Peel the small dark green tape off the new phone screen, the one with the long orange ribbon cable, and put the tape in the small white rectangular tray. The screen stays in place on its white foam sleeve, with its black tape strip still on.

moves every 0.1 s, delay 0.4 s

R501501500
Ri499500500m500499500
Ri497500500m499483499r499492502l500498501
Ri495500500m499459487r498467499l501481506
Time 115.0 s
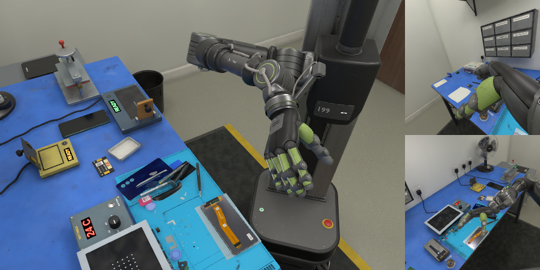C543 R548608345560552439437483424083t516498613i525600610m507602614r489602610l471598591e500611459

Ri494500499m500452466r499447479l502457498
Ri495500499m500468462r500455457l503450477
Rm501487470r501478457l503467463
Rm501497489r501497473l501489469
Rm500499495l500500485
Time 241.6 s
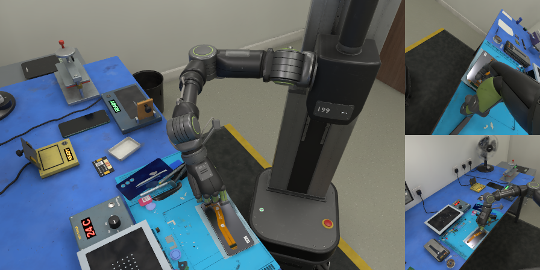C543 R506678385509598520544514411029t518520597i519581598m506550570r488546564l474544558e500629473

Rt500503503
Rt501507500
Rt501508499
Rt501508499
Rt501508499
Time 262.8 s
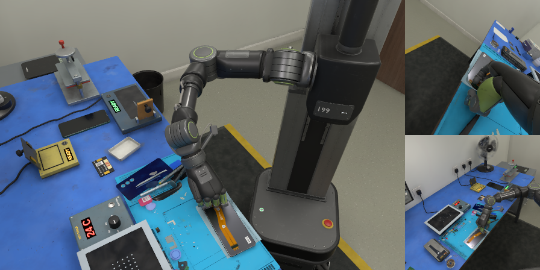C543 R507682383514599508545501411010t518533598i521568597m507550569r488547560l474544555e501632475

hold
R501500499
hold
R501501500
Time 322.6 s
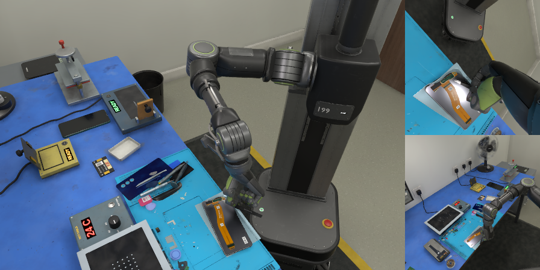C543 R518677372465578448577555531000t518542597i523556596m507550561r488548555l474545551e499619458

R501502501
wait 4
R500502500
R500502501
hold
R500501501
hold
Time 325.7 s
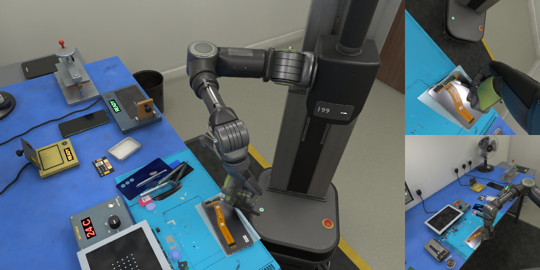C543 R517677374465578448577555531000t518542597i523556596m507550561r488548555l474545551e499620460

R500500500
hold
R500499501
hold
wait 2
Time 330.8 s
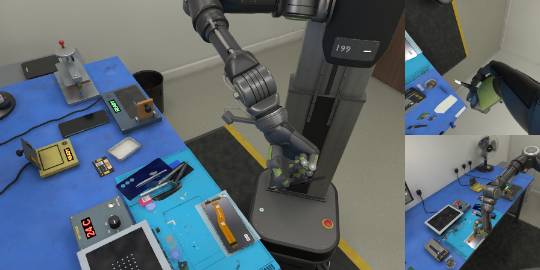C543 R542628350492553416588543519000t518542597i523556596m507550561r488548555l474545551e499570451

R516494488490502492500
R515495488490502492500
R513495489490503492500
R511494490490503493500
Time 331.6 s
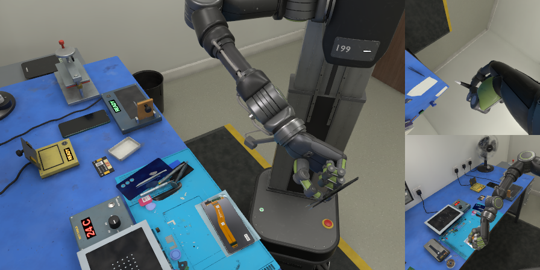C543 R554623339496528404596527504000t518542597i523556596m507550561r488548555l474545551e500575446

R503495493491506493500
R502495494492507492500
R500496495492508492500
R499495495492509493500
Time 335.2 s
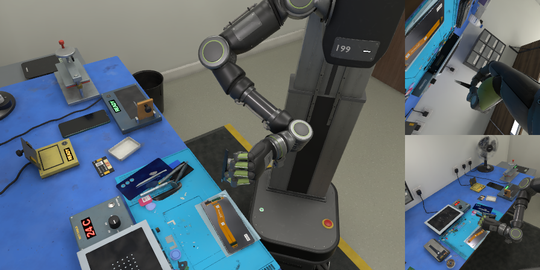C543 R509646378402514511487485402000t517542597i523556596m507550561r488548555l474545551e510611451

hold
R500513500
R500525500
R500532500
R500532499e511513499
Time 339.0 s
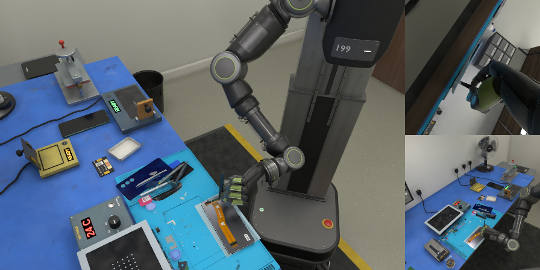C543 R509670380402514513485486402000t517542598i522556596m507550561r488548555l474545551e518620449

R499500498503500496500
hold
R500501500501500499500
R500501500
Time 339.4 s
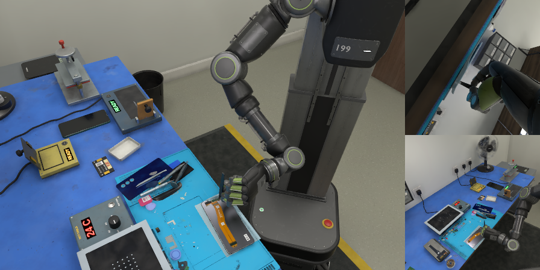C543 R509670380402514513485486402000t517542598i522556596m507550561r488548555l474545551e518620449

hold
hold
hold
R501501500499500501500
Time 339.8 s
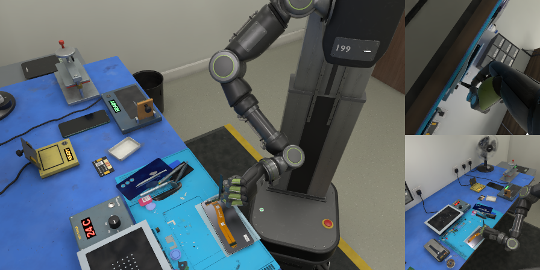C543 R508670380402517514484489402000t517542598i522556596m507550561r488548555l474545551e517619449

R502502501498500503500
R502502501497500503500
R501502501497500503500
R501502501
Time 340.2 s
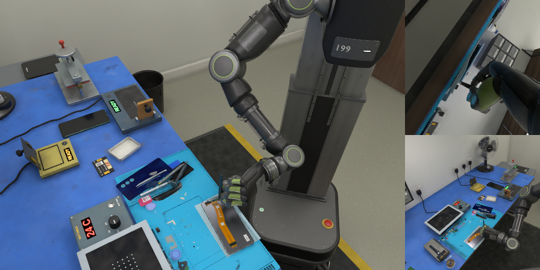C543 R508670380402517514484490402000t517542598i522556596m507550561r488548555l474545551e517619449

hold
hold
hold
R501502500500497500500e498499506
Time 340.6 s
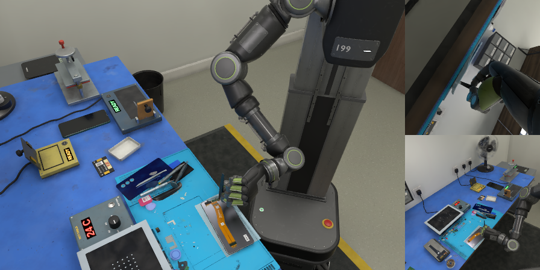C543 R509670380402514513485485402000t517542598i522556596m507550561r488548555l474545551e518620449

R500502500501493500500
R500502501501491499500
R500502501501492499500
hold
R501502500500497500500
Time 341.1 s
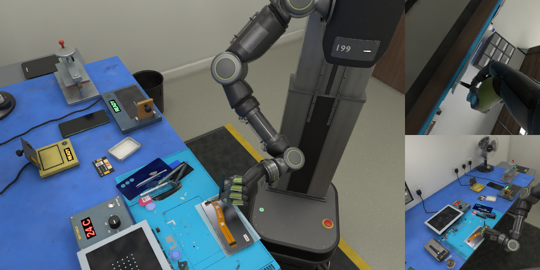C543 R509670380402514512486485402000t517542598i522556596m507550561r488548555l474545551e518620449

R500502500500499500500
hold
hold
R500502500501498499500
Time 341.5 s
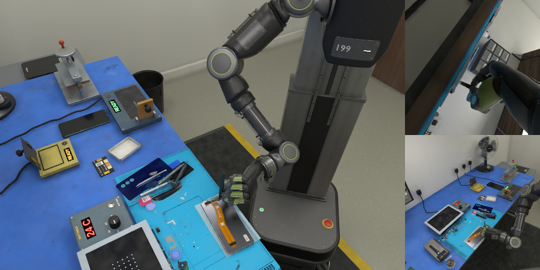C543 R509670380401514502496486401000t517542598i522556596m507550561r488548555l474545551e515618452

R500502500502496498500
R499502500503495498500
R500502500503494498500
R500502500503494498500
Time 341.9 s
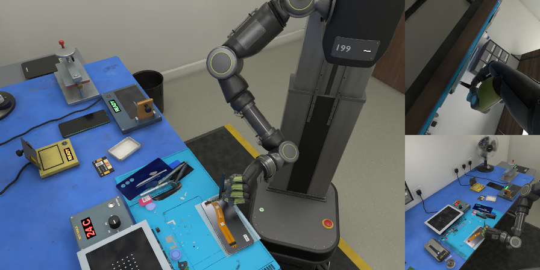C543 R509670380401514501497486401000t517542598i522556596m507550561r488548555l474545551e515618452

R500502500503494498500t504515490i503487489
R499502499503494498500
R499502499503495498500
R499502500503495498500
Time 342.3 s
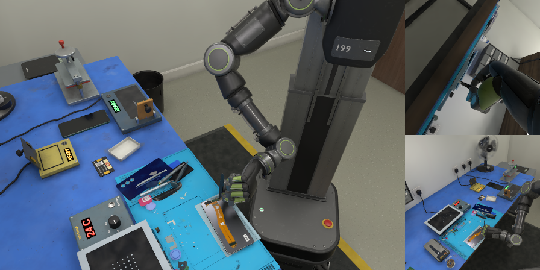C543 R509670380402517495503489401000t517542598i522556596m507550561r488548555l474545551e513615454

R500503500503495499500
R500503500502496499500
hold
hold
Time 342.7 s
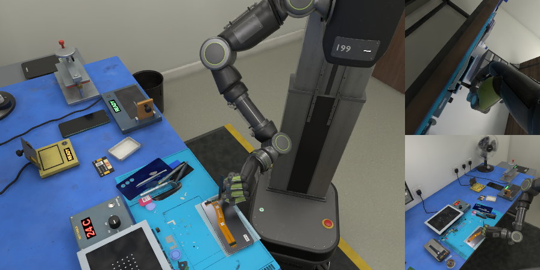C543 R508670379403520488510492401000t517542598i523556596m507550561r488548555l474545551e510612455

hold
R500501500
R500500500500501500500
R500499500499506501500
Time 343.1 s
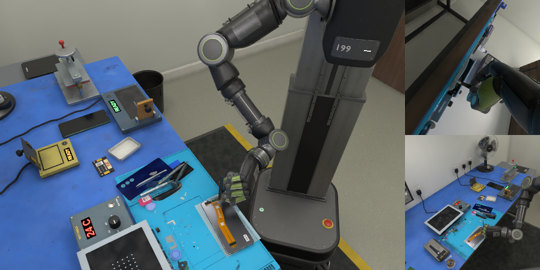C543 R508670379404522484515494401000t517542598i523556596m507550561r488548555l474545551e509610456

R500499500499511502500
R501499500498516502500e514517490
R501500499498519503500
R501501500498520503500
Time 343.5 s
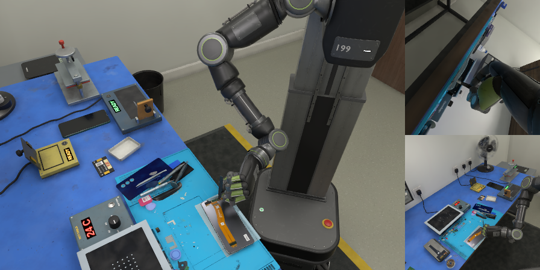C543 R508670379404522485514494401000t517542598i523556596m507550561r488548555l474545551e508610456

R501500500498519504500
R501500500499519504500
R501501500499519504500
R501501499499517503500e520513486
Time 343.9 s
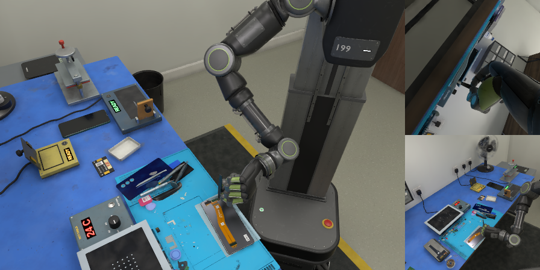C543 R508670380402518507491492401000t517542598i523556596m507550561r488548555l474545551e513616452

R501501499499514502500
R501501500500508501500
hold
hold
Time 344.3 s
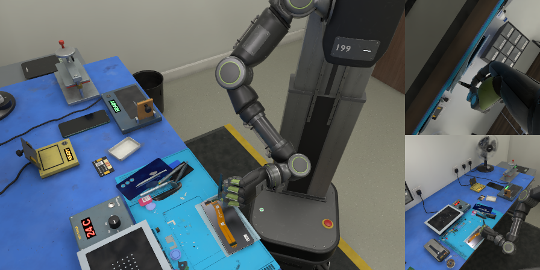C543 R508669381406514533466488407000t517542598i523556596m507550561r488548555l474545551e521622445

hold
R499501502495498498500
R498501503492497496500
R499500503493497496500
R500501501
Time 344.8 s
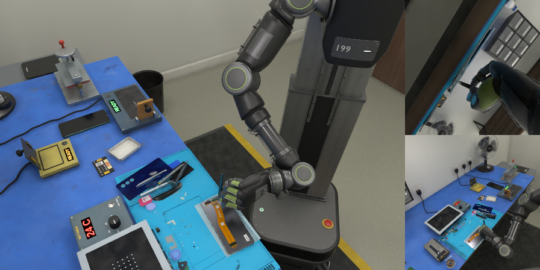C543 R508669381410512542457488411000t517542598i523556596m507550561r488548555l474545551e526625441

hold
hold
hold
R501500498501500501500
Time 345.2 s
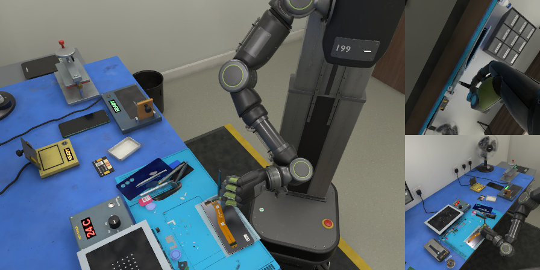C543 R508669381409519538459482410000t517542598i523556596m507550561r488548555l474545551e524624444

R502501497502500501500
hold
R501502499
hold
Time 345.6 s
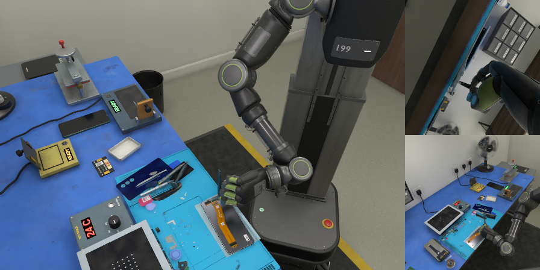C543 R508669381409520537460482410000t517542598i523556596m507550561r488548555l474545551e523624444

hold
hold
R501502500
R501503501
hold
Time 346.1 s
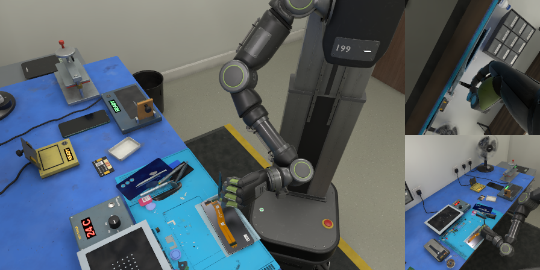C543 R508670380409518537460483410000t517542598i523556596m507550561r488548555l474545551e524624443

hold
hold
hold
hold
hold
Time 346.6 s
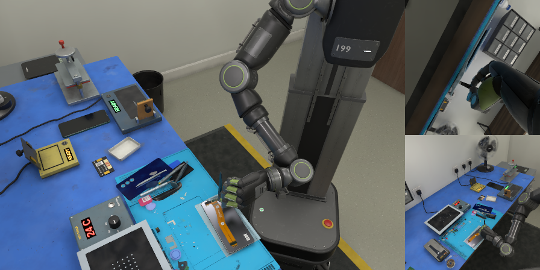C543 R508670381409518537460483410000t517542598i523556596m507550561r488548555l474545551e524624443

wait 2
R501502499501500501500
R501502499501500502500
R501503499502500502500
R501503500502499502500
R501503500501496501500
R500503501500493501500
R500503501500491500500
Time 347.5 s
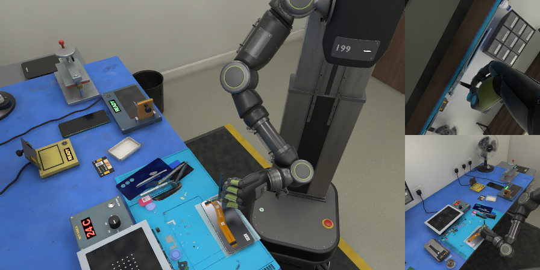C543 R508670380409517537460484410000t517542598i523556596m507550561r488548555l474545551e525624443

R501503501500490500500
hold
R500503501
hold
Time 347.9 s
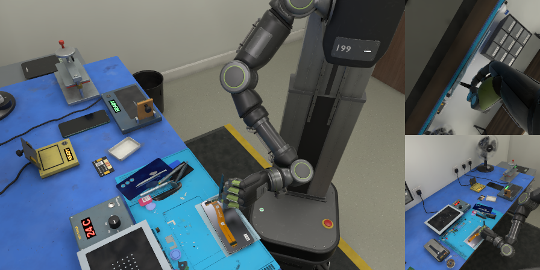C543 R509670380407514533465484408000t517542598i523556596m507550561r488548555l474545551e524624443

hold
R500503501502497500500
R501503501502494501500
R501503501502492501500
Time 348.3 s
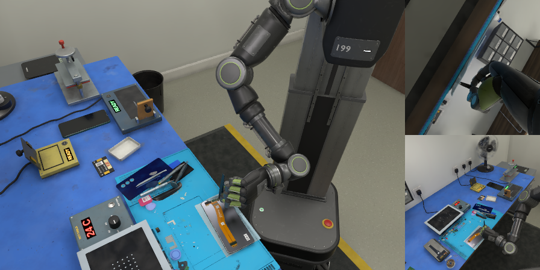C543 R509670380404514525473484405000t517542598i523556596m507550561r488548555l474545551e521623445

R501503501502492501500
R501503501502495501500e497499506
hold
R500503500
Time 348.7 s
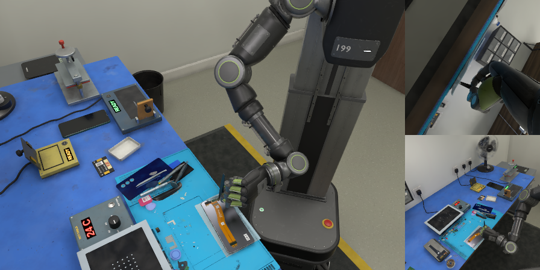C543 R509670380403513520478485404000t517542598i523556596m507550561r488548555l474545551e520622446

hold
hold
R500503501501499499500
R500503500501497499500
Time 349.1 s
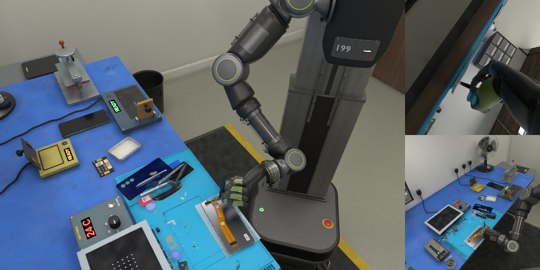C543 R509670380402512515483486402000t517542598i523556596m507550561r488548555l474545551e519621448

R499503500502496499500
R499503500502496498500
hold
hold
